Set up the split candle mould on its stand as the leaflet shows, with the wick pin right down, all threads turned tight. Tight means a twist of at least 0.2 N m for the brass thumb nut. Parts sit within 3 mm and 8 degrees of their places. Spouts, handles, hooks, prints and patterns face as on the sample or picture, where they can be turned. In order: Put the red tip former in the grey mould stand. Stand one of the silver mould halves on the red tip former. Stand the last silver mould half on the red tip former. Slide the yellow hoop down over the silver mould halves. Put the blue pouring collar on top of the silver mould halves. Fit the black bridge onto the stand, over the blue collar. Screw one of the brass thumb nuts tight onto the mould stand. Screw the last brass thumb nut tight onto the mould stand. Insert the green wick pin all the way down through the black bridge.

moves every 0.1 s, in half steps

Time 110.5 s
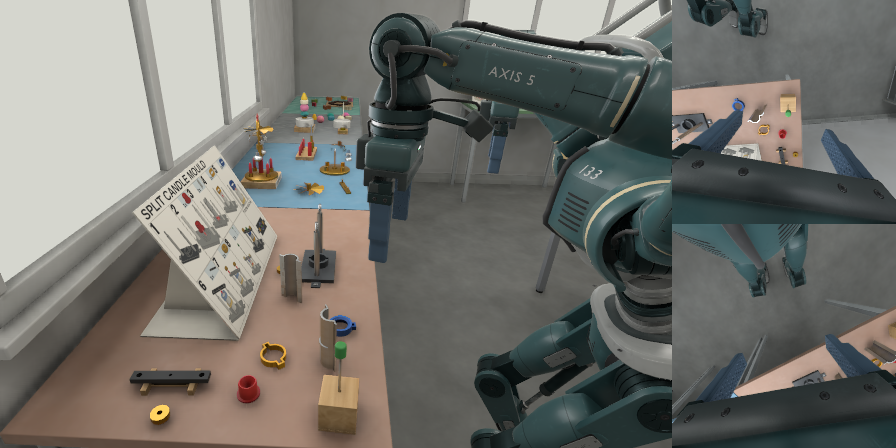C526 R582561447499600500466500406110e609519516 L518559360499600500466500406110e584520328

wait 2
L502498500500498500500
L504496498502496500500
L508494498502494502500
L512492495504492502500
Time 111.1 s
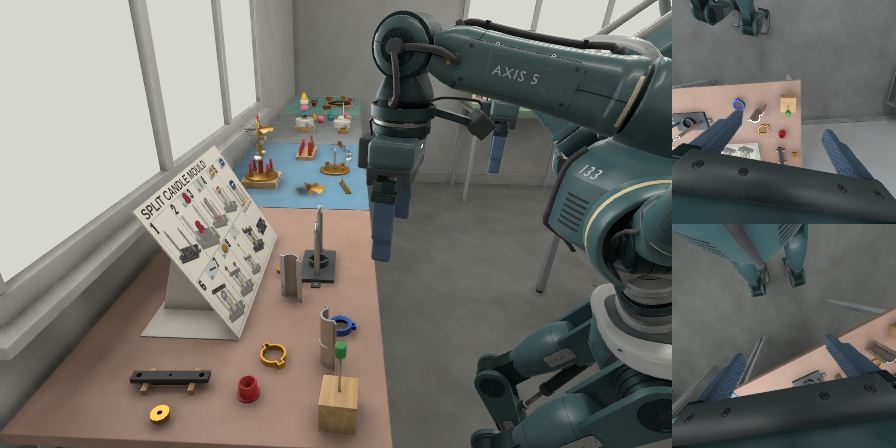C526 R582561447499600500466500406110e609519516 L518558360499600501468501405110e585520327

L514490495504488504500
L516488493504486504500
L520486493506484504500
L524484493508480502500
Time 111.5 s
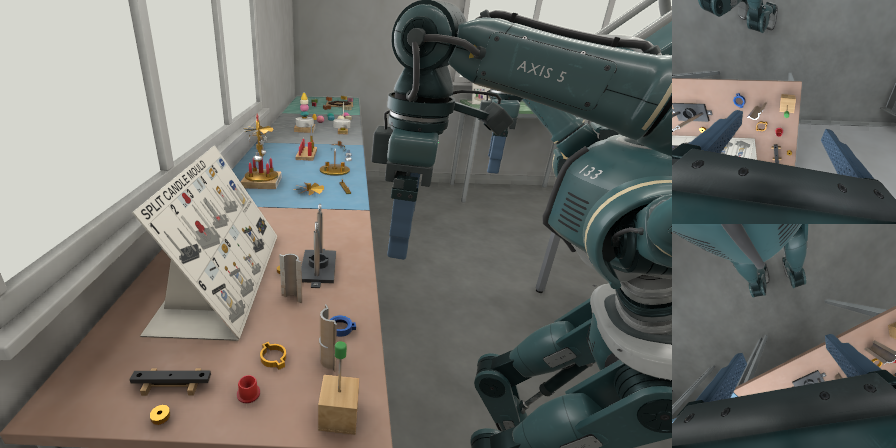C526 R582561447499600500466500406110e609519516 L522556358496600504478503403110e589521324

L526484492508478502500
L528482492508478504500
L532482494510476503500
L536482494512474503500
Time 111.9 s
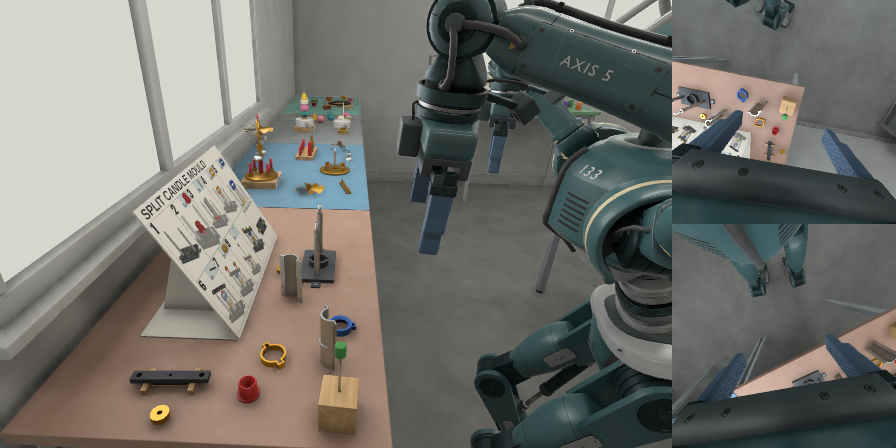C526 R582561447499600500466500406110e609519516 L528552357493599510494510401110e595523319

L538484496514474503500
L538484498516472503500
L540486498516472501500
L542486499516472501500
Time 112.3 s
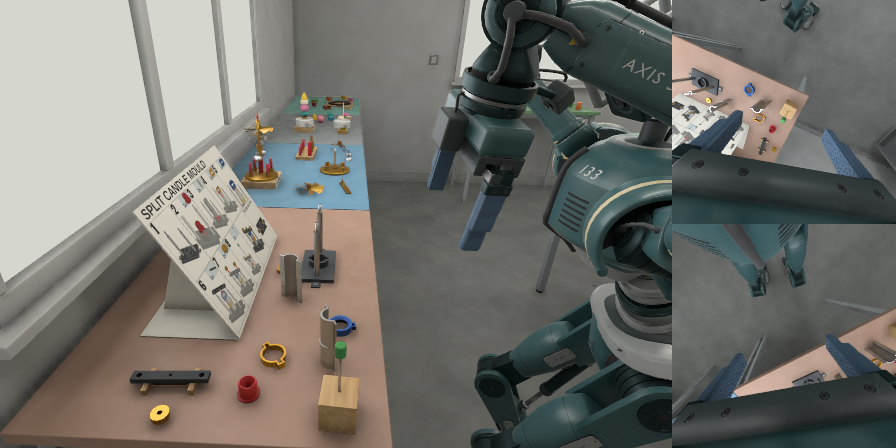C526 R582561447499600500466500406110e609519516 L536549356488597519513521403110e601528313

L544488503518472499500
L544490505518470499500e522542473
L545490509518470499500e516548473
L545492511518472499500
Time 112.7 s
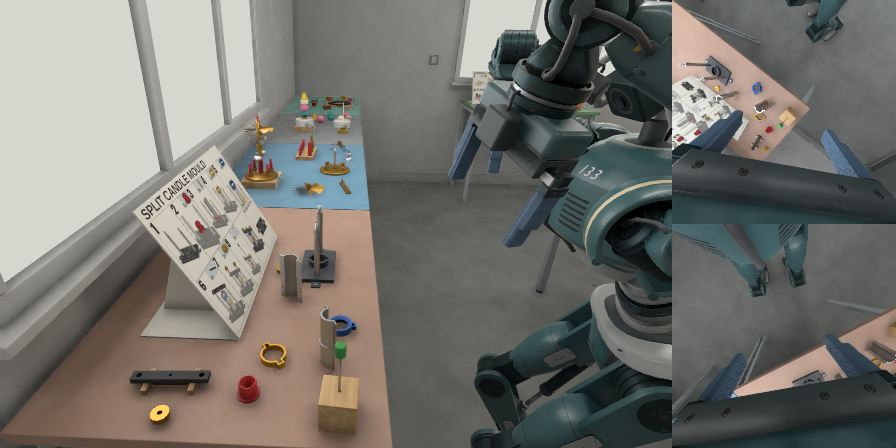C526 R582561447499600500466500406110e609519516 L545547357482594529533533412110e606537307

L547494513520474497500
L549494517520474497500e507548482
L547494519520474497500e499550484
L547496521518474497500e493552486
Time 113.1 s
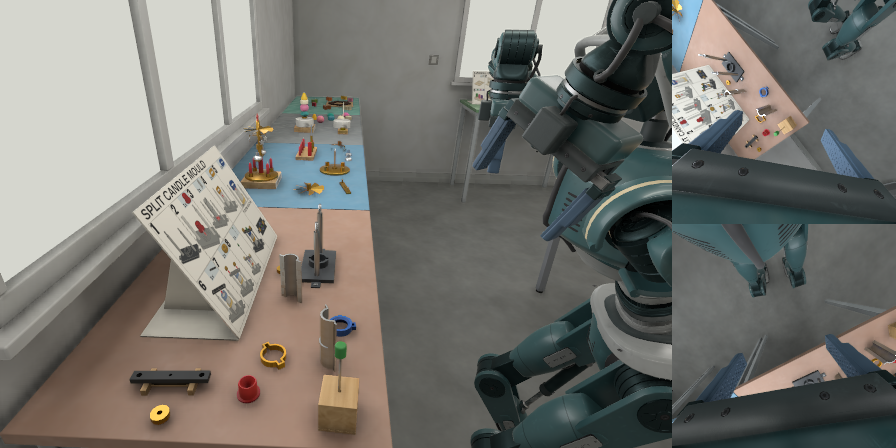C526 R582561447499600500466500406110e609518516 L555545360477590538549544425110e608547303

L547498523518476497500e489552489
L550500525516478497500e488544493
L548500527516478497500e482542495
L548502527514478497500e474536500
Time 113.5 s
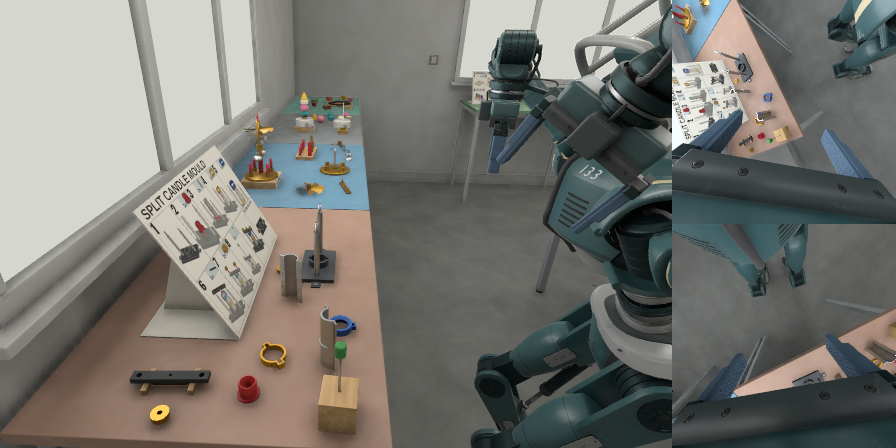C526 R582561447499600500466500406110e609519516 L565545365472585545561552440110e606557301

L546502527514478497500e466534502
L544504527512478499500e464528504
L544506527512478499500e464520506
L540508526510482501500e462514506
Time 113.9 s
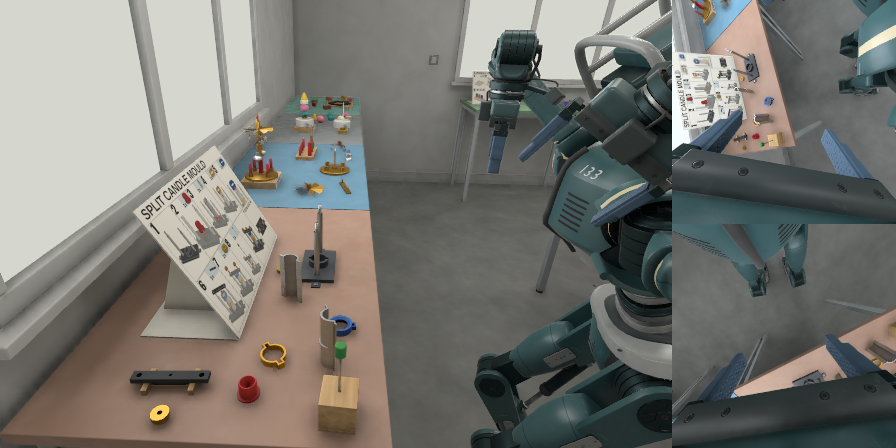C526 R582561447499600500466500406110e609519516 L574546371465581547570556456110e599563302

L519510523498508506500
L493510522485542511500e453502517
L477512523475566514500e449498521
Re500498500 L473512526473574516500e453492521
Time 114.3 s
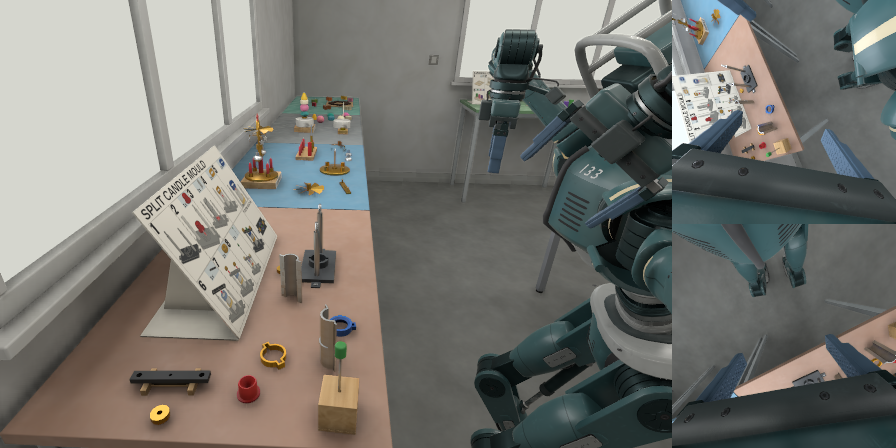C526 R582560447499600500466500406110e609518516 L575548376470582548554556437110e589564305

L475512526473574518500e459490520
L476512528475572518500e459482524
L478512527475570516500e459480524
L480512527475566516500e465476522
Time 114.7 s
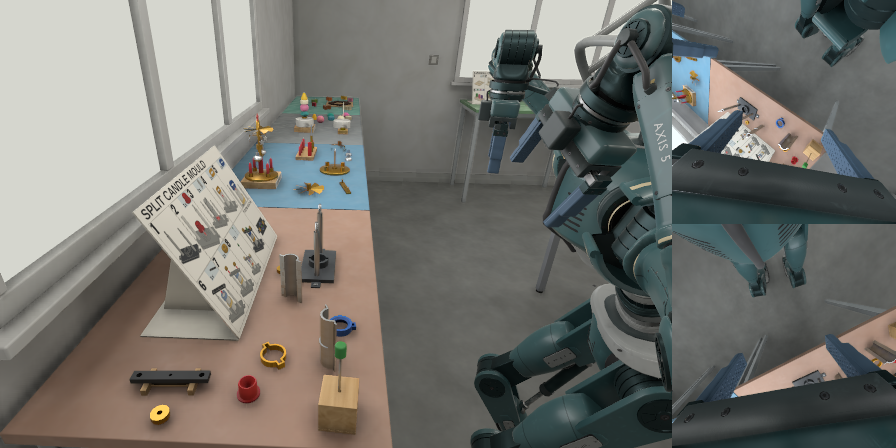C526 R582561447499600500466500406110e609518516 L570551381484588544507545411110e581560310

L481512525477564515500e471474522
L481514523477562513500e475474520
L483514521479560511500e479470521
L483512519479558511500e483468519
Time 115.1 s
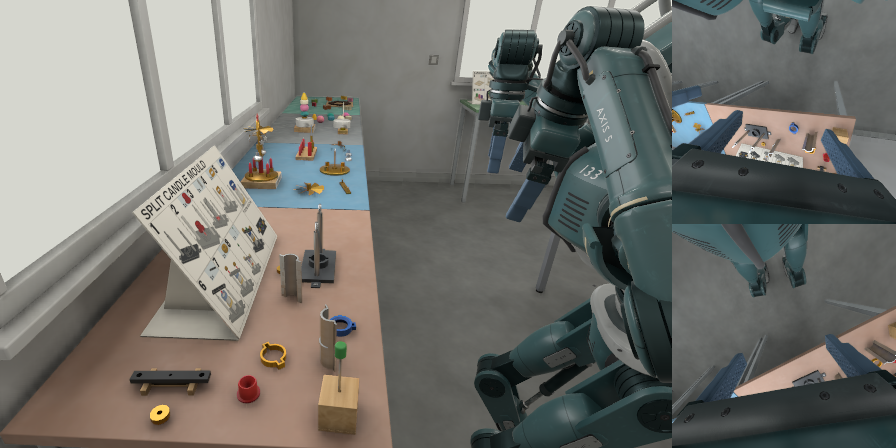C526 R582560447499600500466500406110e609518516 L566553386493594534463529412110e575554315

L485512517481554509500e485470519
L487510515480550507500e487468519
L487510511480548507500e487472519
L489510509482544507500e493470516
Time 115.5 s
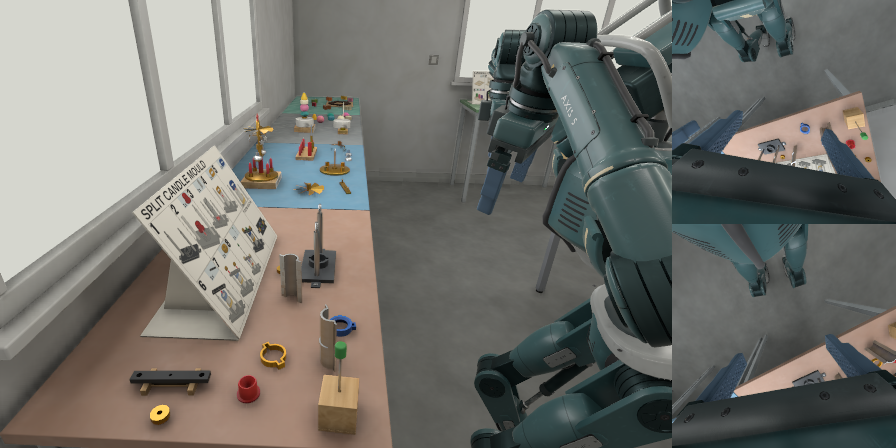C526 R582561447499600500466500406110e609518516 L563556389497598522431514429110e572548319

L488510507484540505500e495474514
L488508505486536503500e497474514
L488508503486532501500e499474514
L490506503486528501500e501474512
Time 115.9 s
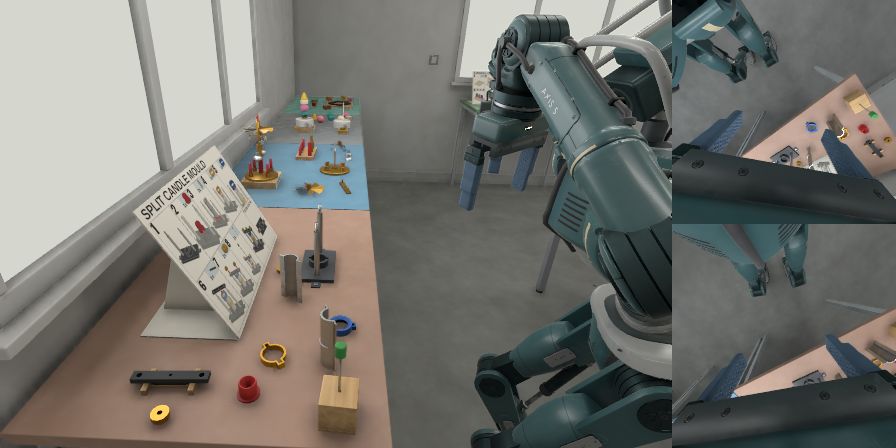C526 R582561447499600500466500406110e609518516 L561558391500599511414505449110e572543322

L492504500488526501500e501478510
L494504500490522501500e500482508
L494504500492518500500
L494504500492516500500e500488506
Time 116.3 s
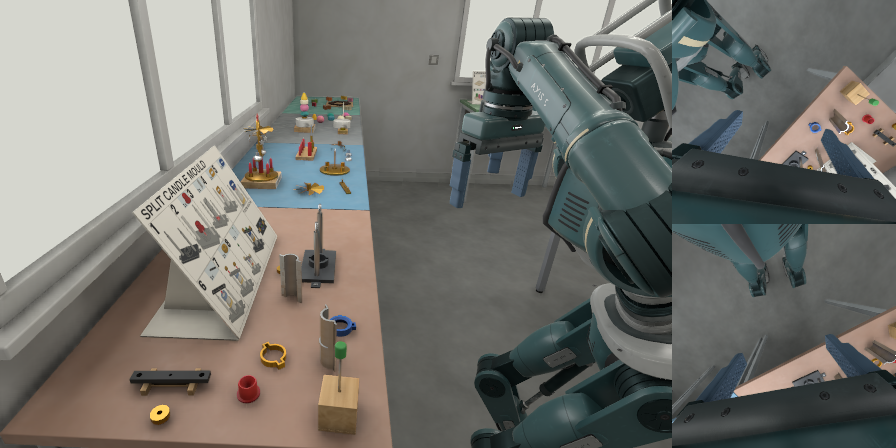C526 R582561447499600500466500406110e609518516 L559558391500600503407501463110e571539324

L494502498494512500500
L496502498496508500500
L498502498498506500500e504494500
hold
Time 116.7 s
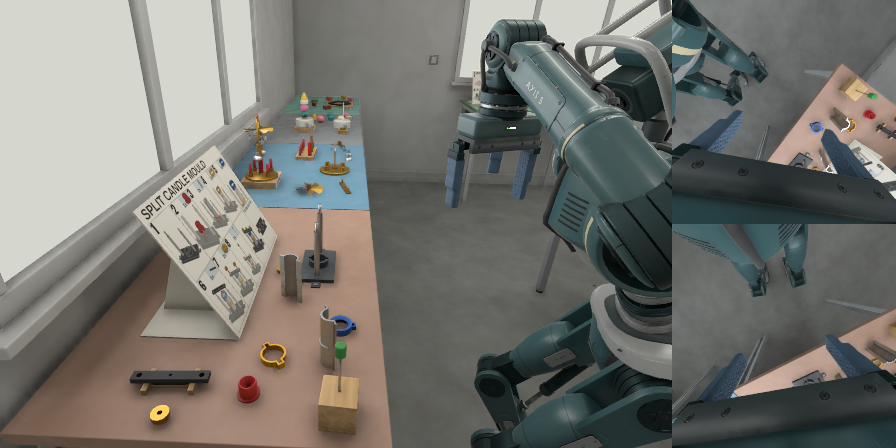C526 R582561447499600500466500406110e609518516 L558559391500600500405500470110e572537324

hold
hold
hold
R500494500 L500494500
R500480500e500482500 L500480500e500482500
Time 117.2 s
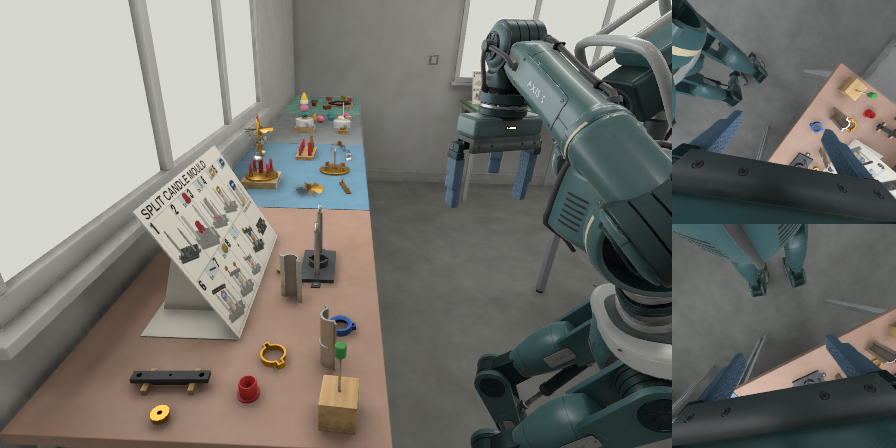C526 R582560447499600500466500406110e609518516 L558559390500600500405500470110e572537324

R500464500e500464500 L500464500e500464500
R500452500e500454500 L500450500e500452502
R500450500e500456498 L500450500e500454502
R500452500e500458498 L500454500e500456502
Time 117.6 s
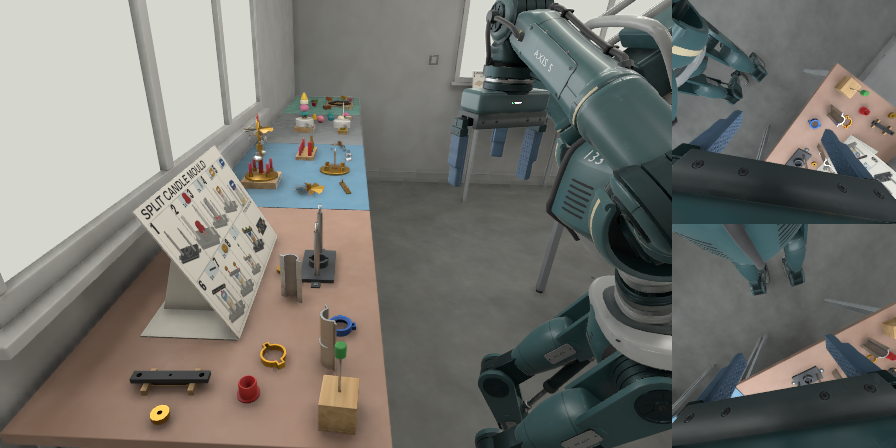C526 R582551447499600500466500406110e610510516 L558549391500600500405500470110e572528325

R500458500e500458500 L500460500e500458500
R500470500e498460502 L502468500e500462498
R500486500e498474502 Le500476496
hold
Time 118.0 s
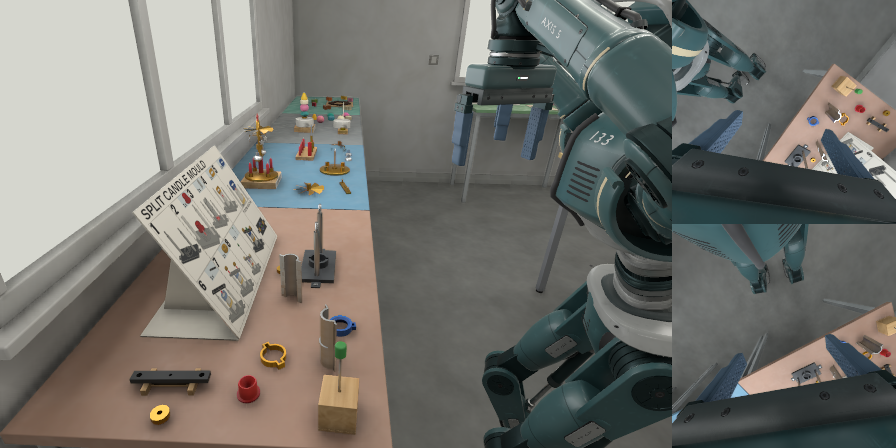C526 R582544447499600500466500406110e609502516 L559543391500600500405500470110e572520324

hold
L498498500
hold
hold
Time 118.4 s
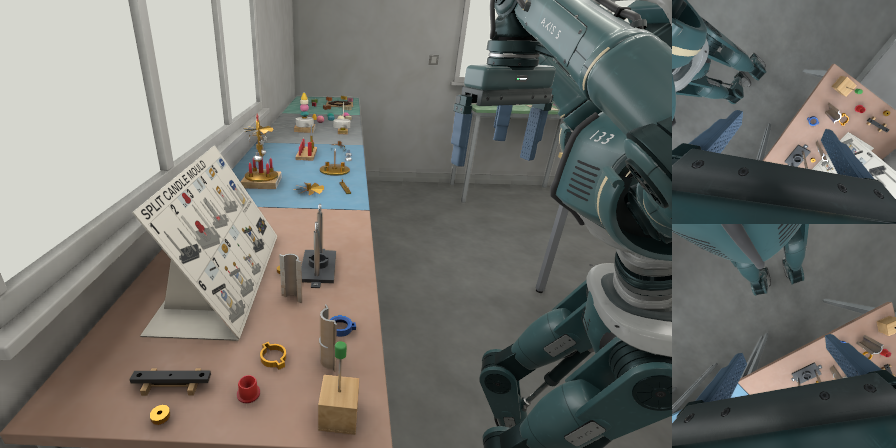C526 R582545447499600500466500406110e609502516 L558543390500600500405500470110e572521324

B507500503
B518500507
B532500512
B544500517
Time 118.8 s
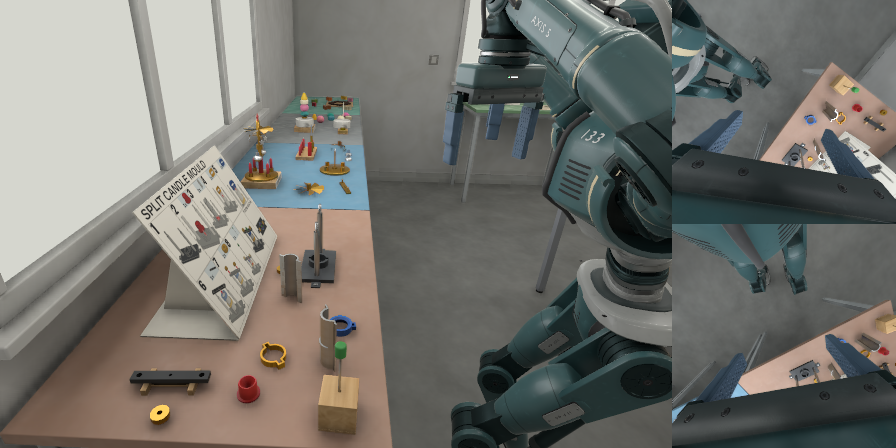C526 R576544448499600500468500405110e602502517 L554543391500600500405500469110e568521325

B555500521
B562500524
B565500525
B566501526
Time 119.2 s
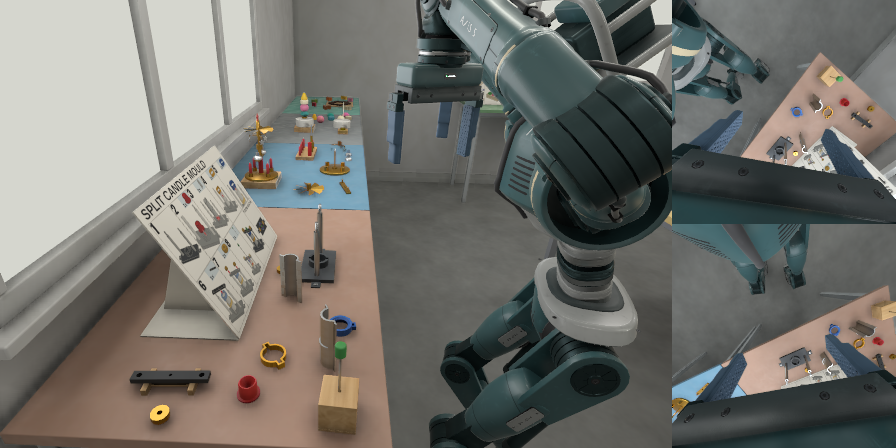C526 R551545451499600500474500403110e573502522 L532543393500600500407500462110e552521328

B564501525
B559501523
B551500520
B541500517
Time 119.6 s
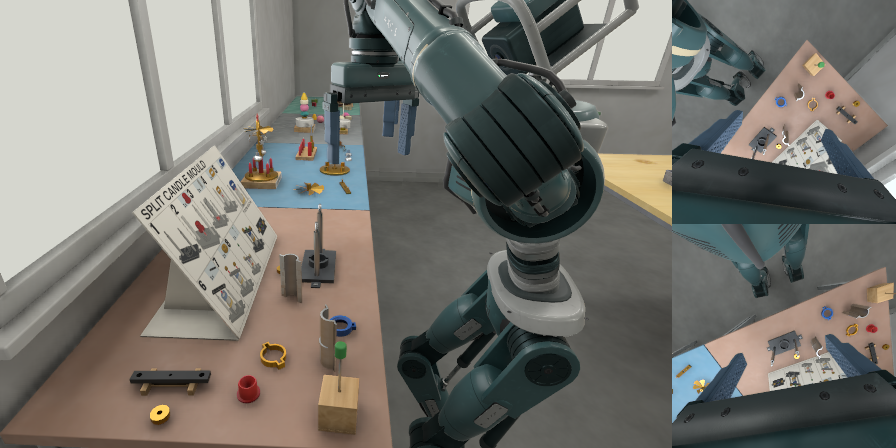C526 R526545452500600500481500402110e543502525 L511543393500600500410500456110e535521329

B529500512
B516500506
hold
hold
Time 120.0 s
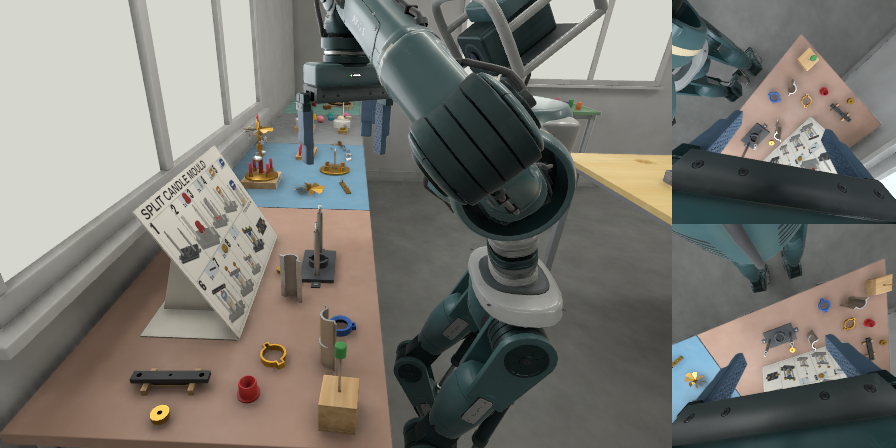C526 R517545452500600500483500401110e532502525 L504543392500600500411500454110e529521330

hold
hold
hold
hold
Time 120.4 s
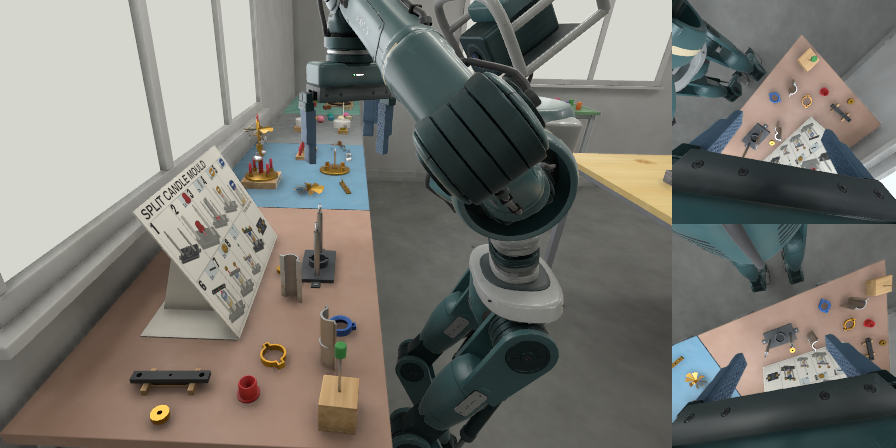C526 R518545452500600500483500401110e533502525 L504543392500600500411500454110e529521330

hold
L496510498
L492522494
L483542489
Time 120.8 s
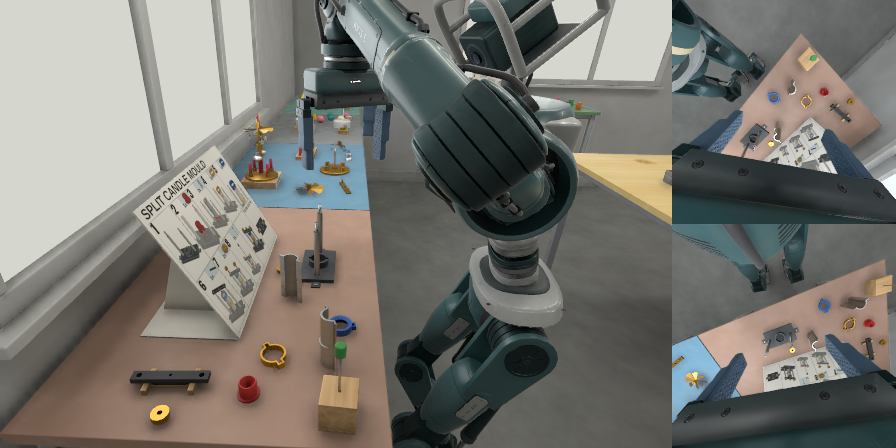C526 R518545452499600500483500401110e533502525 L503546392500600500411500454110e529522329

L475560483500498500500
L463580476500494500500
L454596471500492500460
L446604467500492500460
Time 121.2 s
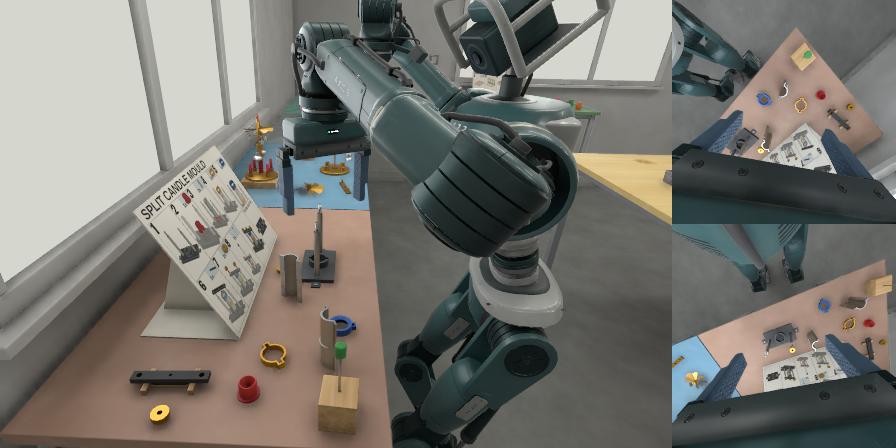C526 R518545452499600500483500401110e533502525 L495563387500600500413500450105e530531325

L442604465500490500460e507540484
L440602464500488502460e507534488
L438600462500488502460e503534490
L436600462500488500500e496526496
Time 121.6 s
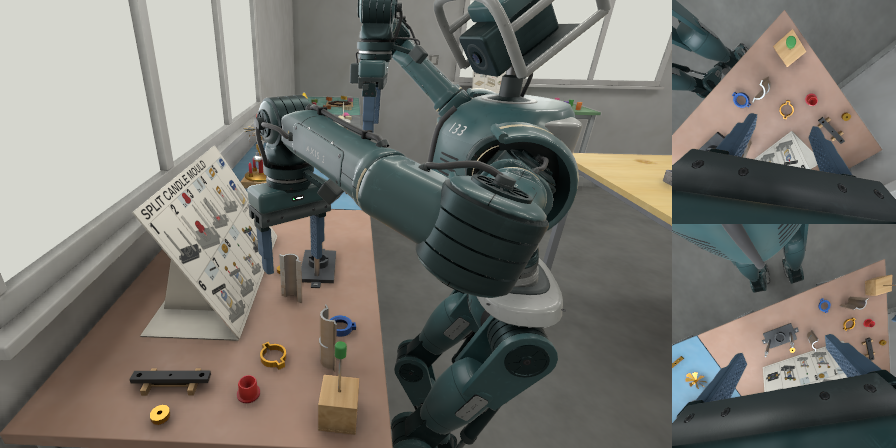C526 R518545452499600500483500401110e533503525 L482585379500600500417500444069e530539322

L433600460500488500500
L436600462500490502500
L440602464500490502500
L446606469500492502500
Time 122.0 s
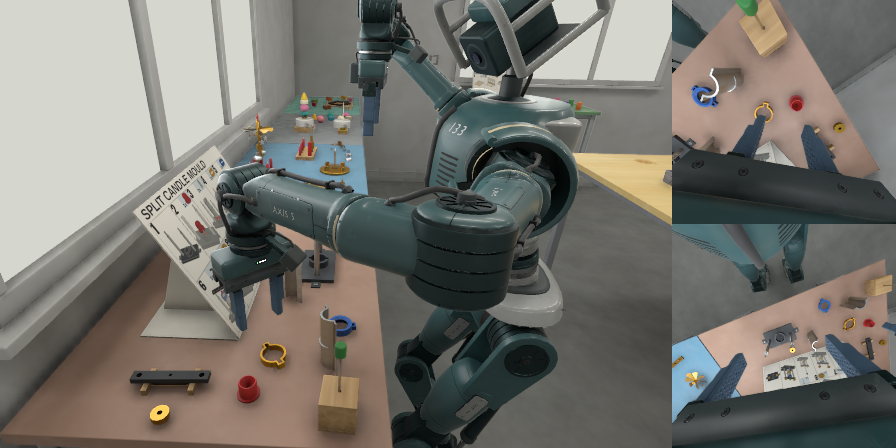C526 R518545452499600500483500401110e533502525 L470606371501600500422500438052e527543323

L457606477500492502500
L473594486
L486578493e483510511
L494556498e487506509
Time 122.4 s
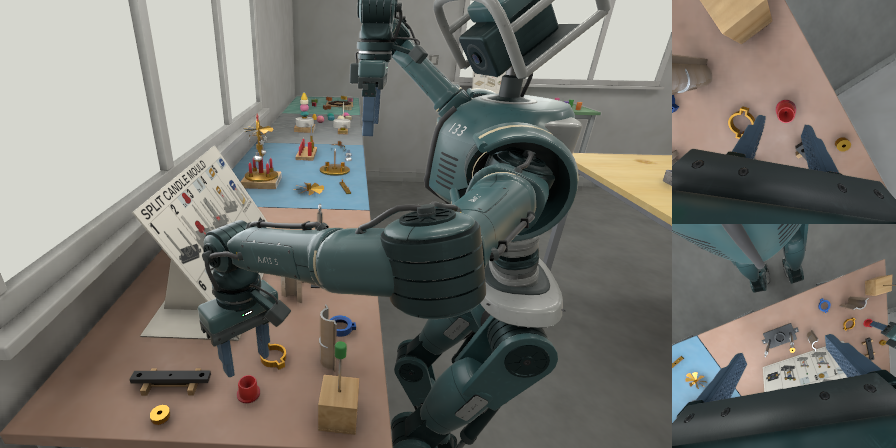C526 R518545452499600500483500401110e533503525 L465625368500600500423500436052e523548326

L496532500
L498514500
hold
hold
hold
